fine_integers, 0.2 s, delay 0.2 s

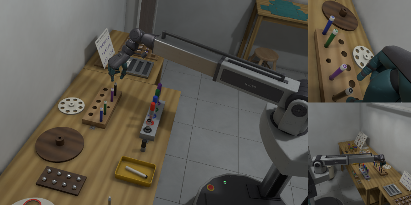R 816 -266 137, 0 0 -100, 81 59 0, 17, tips 15 23 122, 15 72 122, 6 36 87, -9 31 78, -18 32 70. Camera 711 992 1021, -6 -78 -62, -99 -3 13
81634,-26645,13676,-14179,-27991,27,1650,1505,2262,12167,1515,7218,12248,624,3608,8691,-876,3142,7821,-1841,3194,7001

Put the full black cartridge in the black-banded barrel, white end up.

81908,-26809,10788,-14177,-27989,25,1152,1504,2662,12167,1515,7018,12248,616,3603,8695,-842,3104,7797,-1807,3215,7039
